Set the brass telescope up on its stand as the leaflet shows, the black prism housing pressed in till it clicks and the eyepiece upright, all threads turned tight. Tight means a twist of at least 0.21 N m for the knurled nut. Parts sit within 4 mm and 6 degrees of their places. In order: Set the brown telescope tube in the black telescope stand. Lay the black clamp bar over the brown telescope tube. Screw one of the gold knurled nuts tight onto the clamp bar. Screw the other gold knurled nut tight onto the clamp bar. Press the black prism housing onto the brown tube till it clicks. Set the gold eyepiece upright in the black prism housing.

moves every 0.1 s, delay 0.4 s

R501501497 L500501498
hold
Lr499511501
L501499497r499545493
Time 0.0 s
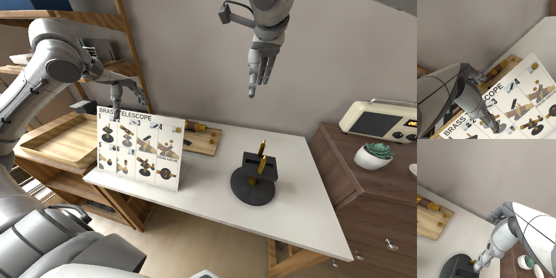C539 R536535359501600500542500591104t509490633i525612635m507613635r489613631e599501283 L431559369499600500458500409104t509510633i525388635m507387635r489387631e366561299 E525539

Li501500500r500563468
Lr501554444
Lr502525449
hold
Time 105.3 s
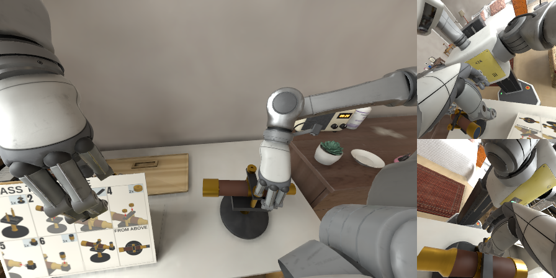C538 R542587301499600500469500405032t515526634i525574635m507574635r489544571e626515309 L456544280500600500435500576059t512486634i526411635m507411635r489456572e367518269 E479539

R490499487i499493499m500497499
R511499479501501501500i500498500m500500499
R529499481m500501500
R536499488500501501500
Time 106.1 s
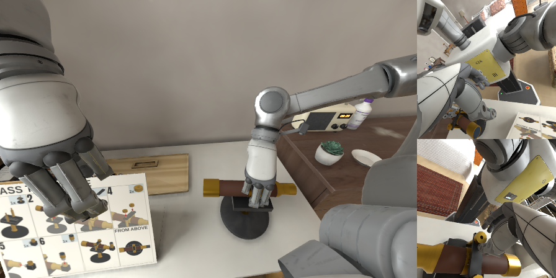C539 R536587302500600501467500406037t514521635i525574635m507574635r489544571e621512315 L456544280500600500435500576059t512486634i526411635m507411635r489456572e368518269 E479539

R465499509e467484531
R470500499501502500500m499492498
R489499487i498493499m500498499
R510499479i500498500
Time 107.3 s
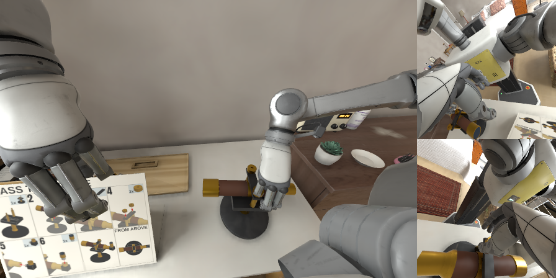C538 R543588302498600500464500407032t515526634i525575635m507574635r489544571e627515308 L456544280500600500435500576059t512486634i526411635m507411635r489456572e367518270 E479539

R481499498i499493499
R494499497501501501500i500498500m500499500
Rm500501500
hold
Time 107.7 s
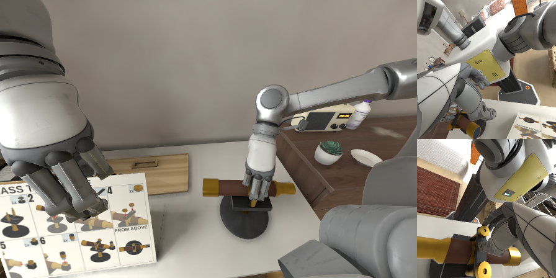C538 R534588308500600499463499407036t515527634i527581636m507576635r489544571e619512317 L456545280500600500435500576059t512486634i526411635m507411635r489456572e367518270 E479539

R500499498500496500500
R502500493500476500500
R505500488501455500500
R507499488501444499500
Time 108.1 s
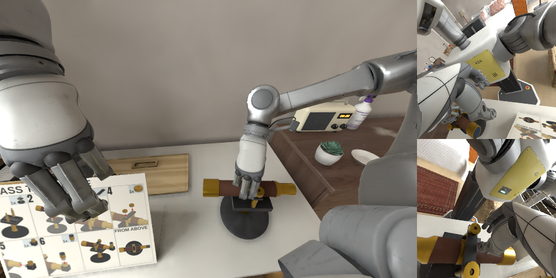C539 R530588307500600500462500408031t515527634i526574636m507574635r489544571e615511320 L456544280500600500435500576059t512486634i526411635m507411635r489456572e367518269 E479539

R508499490500442499500
R510499494500441499500e450489524
R510499498500442499500t500501500i500497500m500498500e452488518
R508500501501442499500t501505500i500494500m500495500e454490515
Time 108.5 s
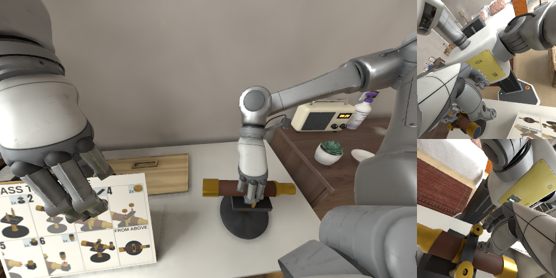C539 R531588305499600500495500400032t515527634i526574636m507575635r489544571e608510326 L456545280500600500435500576059t512486634i526411635m507411635r489456572e367518269 E479539

R505501502501445499500m500495500e458492513
R502500501500465499500t501504500i500500499m500495500
R501499500500486499500t500499500m500495500
Rm500495500
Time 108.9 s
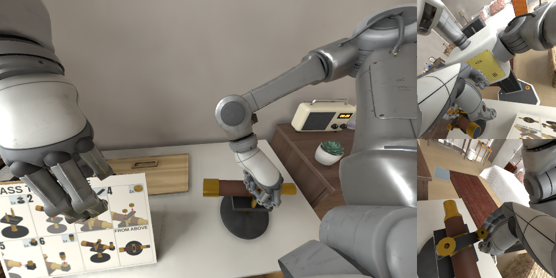C539 R535588303499600500572501431031t515527634i526574636m507575635r489544571e589505336 L456544280500600500435500576059t512486634i526411635m507411635r489456572e368518269 E479539

Rt500504499i500497500m500499499
Rt501512497i499494499m500496497r500500498
Rt501516496i499492499m500494497r500500497
Rt501512497i499495499m500495498r500500497
